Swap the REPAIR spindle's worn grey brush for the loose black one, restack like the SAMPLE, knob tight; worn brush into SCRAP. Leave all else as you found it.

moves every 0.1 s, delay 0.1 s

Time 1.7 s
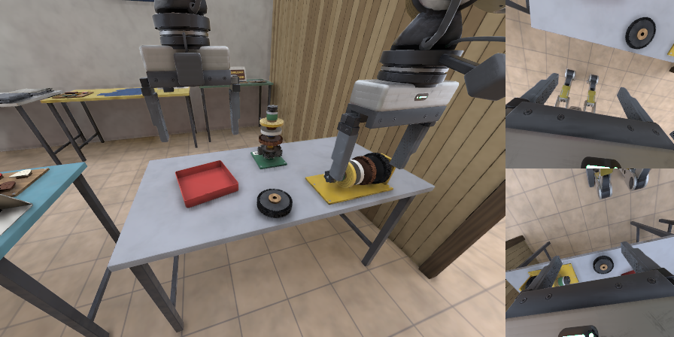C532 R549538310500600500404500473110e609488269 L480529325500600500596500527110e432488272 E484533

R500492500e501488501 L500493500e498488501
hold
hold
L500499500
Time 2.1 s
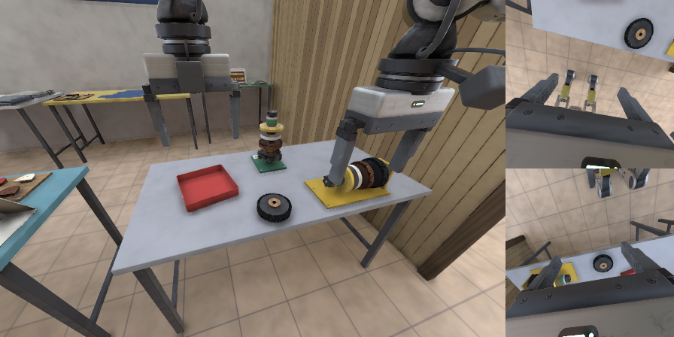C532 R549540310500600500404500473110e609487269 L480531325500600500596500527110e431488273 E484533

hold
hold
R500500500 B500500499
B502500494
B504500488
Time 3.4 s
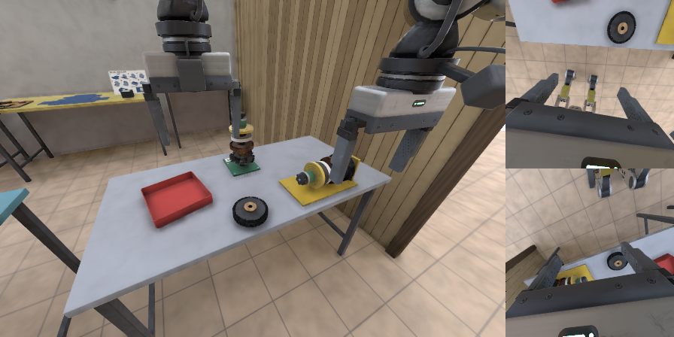C532 R549539310500600500404500473110e609487269 L480531325500600500596500527110e431488273 E484533

B518499438
B520498435
R501500500 L501500501 B521498431
B522499427
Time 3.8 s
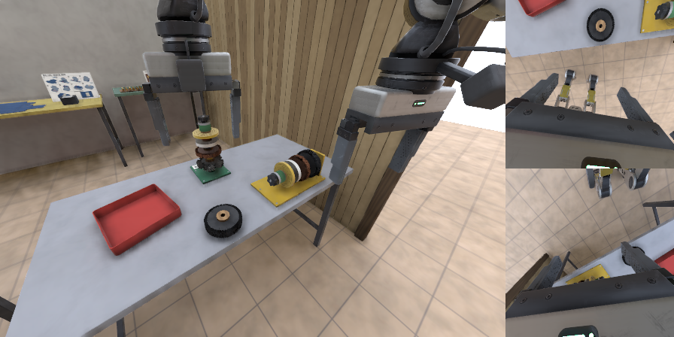C532 R549539310500600501404500473110e609487269 L480531325500600500596500527110e431488273 E484533

B523499424
B524498421
B524498419
B525498418
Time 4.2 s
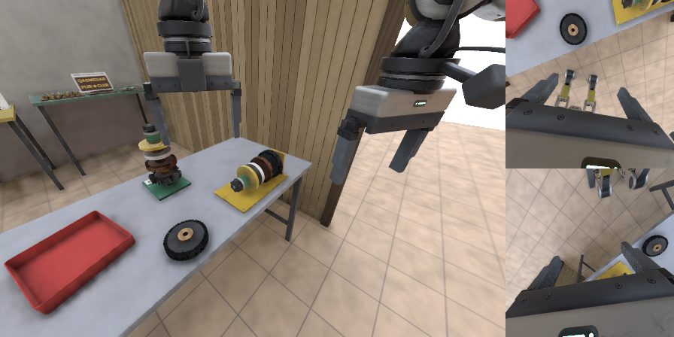C532 R550539310500600500404500473110e610488269 L480531325500600500596500527110e432488273 E484533

B525498418
B525498417
B525498416
B525498417
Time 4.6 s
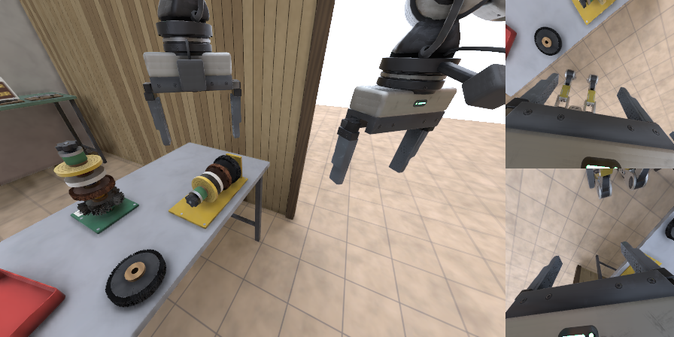C532 R550539310500600500404500473110e610487269 L480531325500600500596500527110e432488273 E484533

B525498418
B524498419
B524498421
B523499423
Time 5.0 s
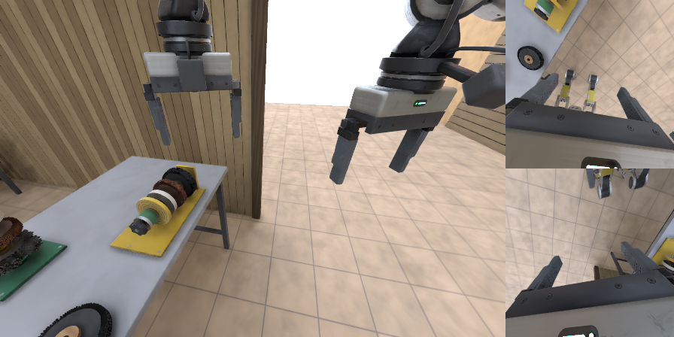C532 R550539310500600500404500473110e610487269 L480531325500600500596500527110e432488273 E484533

B522499426
B521499429
B520498433
B519499437
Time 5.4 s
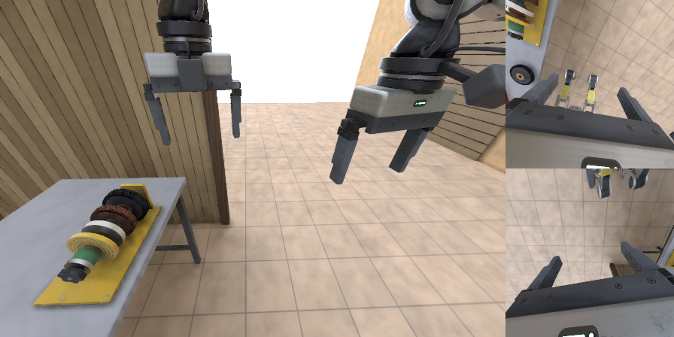C532 R550539310500600500404500473110e611487268 L480531325500600500596500527110e433488276 E484533

B518499441
B517499445
B515499451
R500500500 B513500456
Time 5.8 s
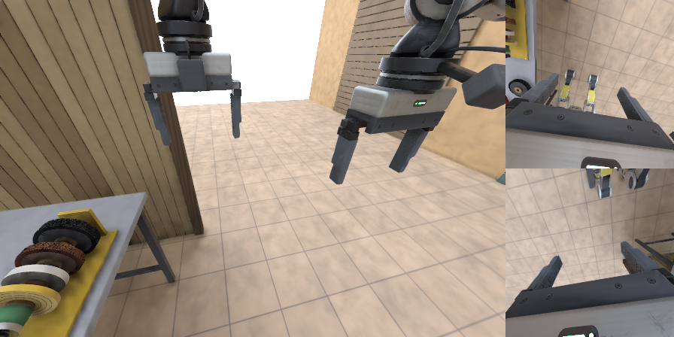C532 R550539310500600500404500473110e610487269 L480531325500600500596500527110e432488273 E484533

B511500462
L499500499 B510500467
B508500473
R499500500 B506500479
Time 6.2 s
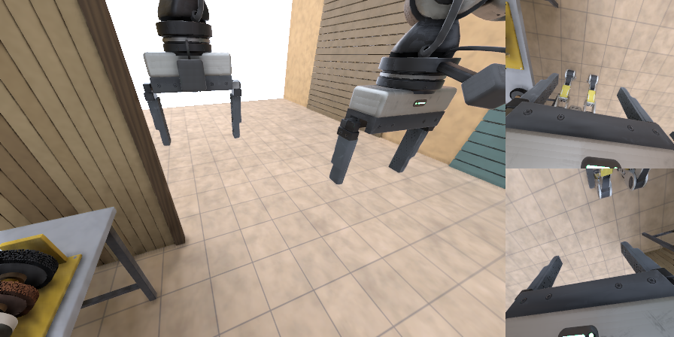C532 R549539310500600500404500473110e609487269 L480531325500600500596500527110e431488273 E484533

B504500486
L499499500 B503500492
B502500498
B502500505
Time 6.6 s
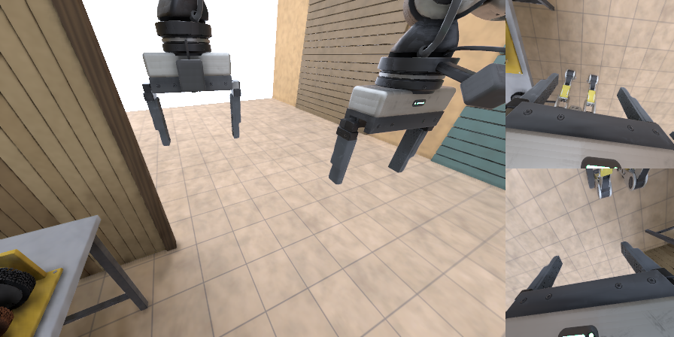C532 R549539310500600500404500473110e609487269 L480531325500600500596500527110e431488273 E484533

B503500513
B506500521
R499500501 B508500528
L499501500 B510500534
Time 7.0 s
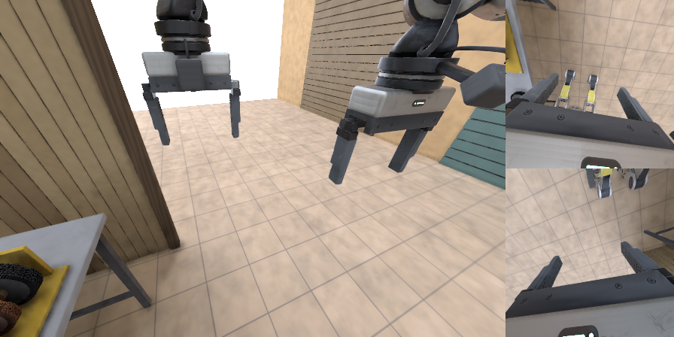C532 R549539310500600501404500473110e609487269 L480530325500600500596500527110e431488273 E484533

B512500541
B514501547
B516501553
L499500500 B517501559
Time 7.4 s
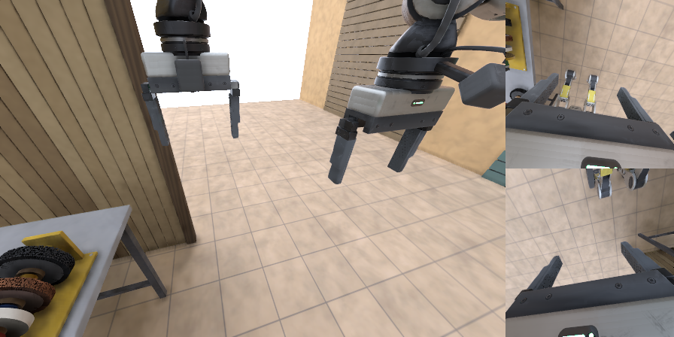C532 R549539310500600500404500473110e607487273 L480531325500600500596500527110e429488272 E484533

R499500501 B519501564
B520501568
B521501572
B522502575
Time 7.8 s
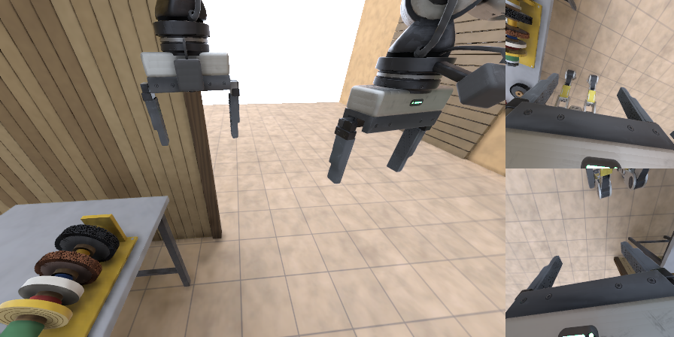C532 R549539310500600500404500473110e609487270 L480531325500600500596500527110e431488273 E484533

B523502578
L499500500 B523502580
B524502581
B524502582
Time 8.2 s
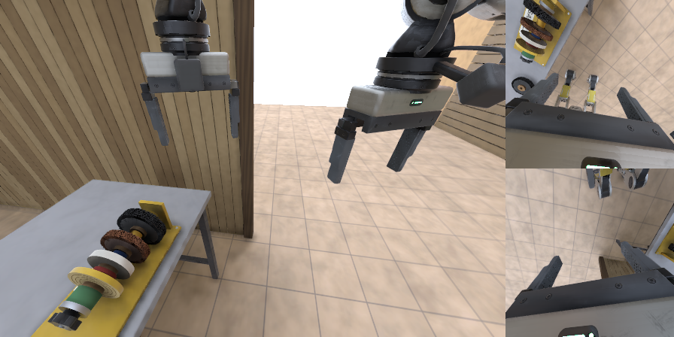C532 R549539310500600500404500473110e609487270 L479531325500600500596500527110e431488272 E484533

B524501582
B524501582
B523502580
B523502578
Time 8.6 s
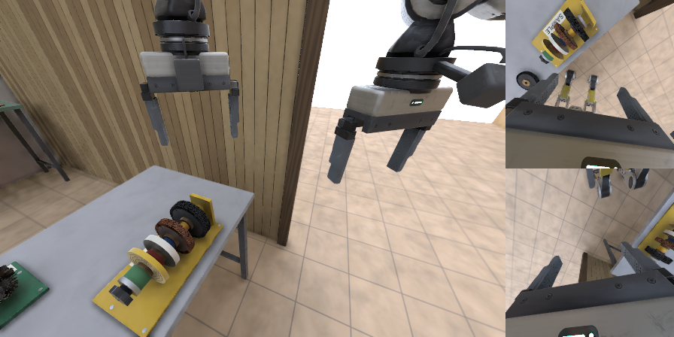C532 R549539310500600500404500473110e609487270 L479531325500600500596500527110e431488273 E484533

B522502575
B521501572
B520501568
B518501563
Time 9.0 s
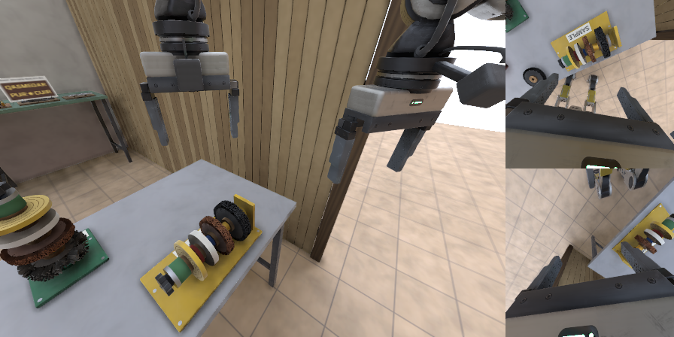C532 R549539310500600500404500473110e609487269 L479531324500600500596500527110e431488272 E484533

B517501558
B516501553
L501500500 B514501547
B512500541
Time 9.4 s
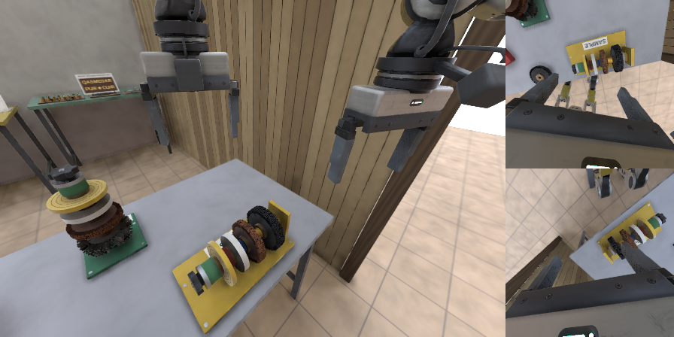C532 R549539310500600500404500473110e609487270 L479531324500600500596500527110e431488273 E484533

R501500499 B510500534
B508500527
B505500520
B503500512
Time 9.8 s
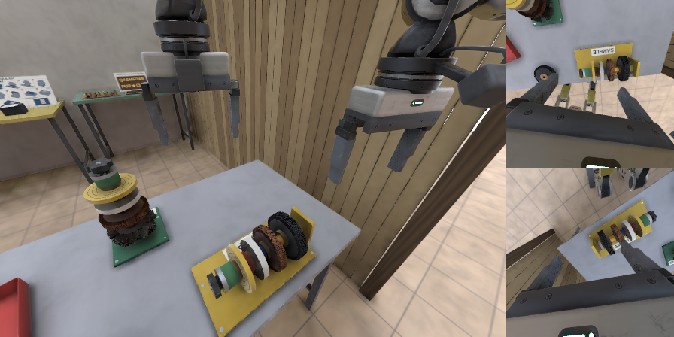C532 R549539310500600500404500473110e609487269 L480531325500600500596500527110e431488273 E484533

R501500499 L501500500 B502500505
L501500500
B500500502
B501500504
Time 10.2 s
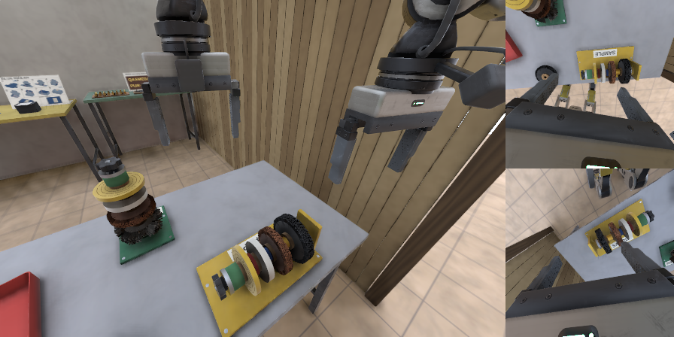C532 R549539310500600500404500473110e609487269 L480531325500600500596500527110e431488273 E484533

B502500505
B502500506
B502500508
B503500510
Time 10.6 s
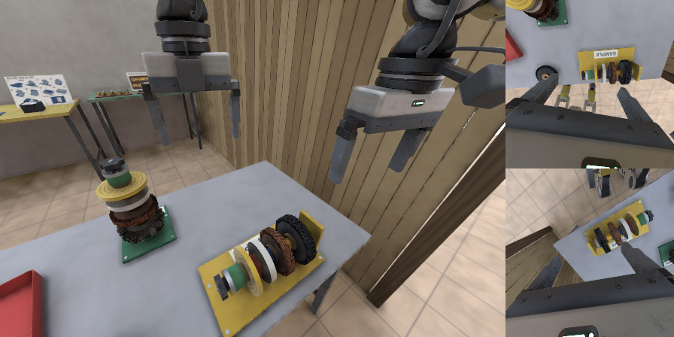C532 R549539310500600500404500473110e609487269 L480531325500600500596500527110e431488273 E484533

B503500511
B503500511
B504500512
B504500514
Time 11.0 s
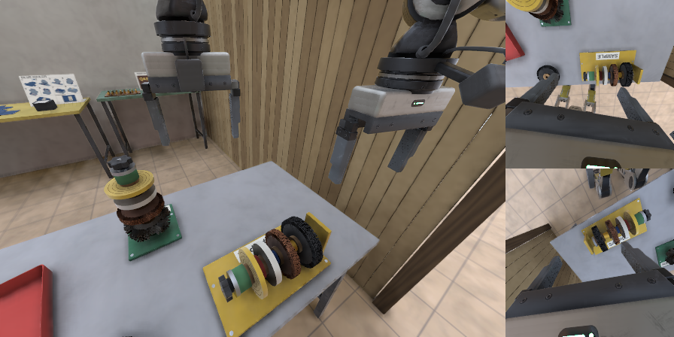C532 R549539310500600500404500473110e609487269 L480531325500600500596500527110e431488273 E484533

B504500515
B505500515
B505500516
B505500517
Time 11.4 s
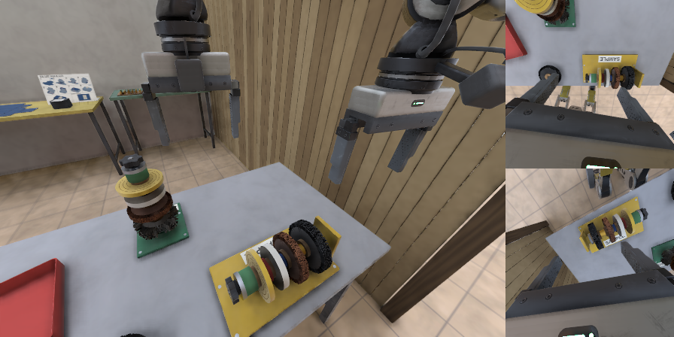C532 R549539310500600500404500473110e609487270 L480531325500600500596500527110e431488273 E484533

B505501517
B505501517
B505500517
B505500517
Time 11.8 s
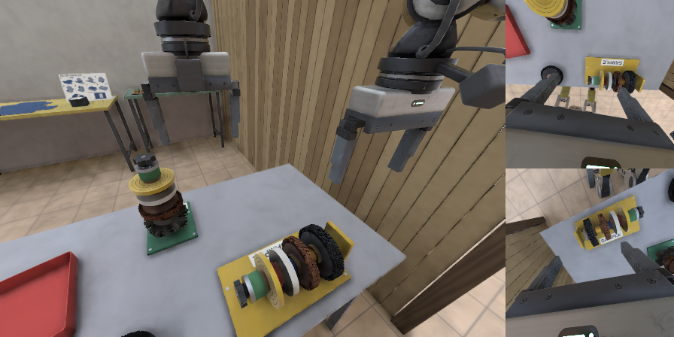C532 R549539310500600500404500473110e609487269 L480531325500600500596500527110e431488273 E484533

B505500517
B505500517
B505500517
B505500516
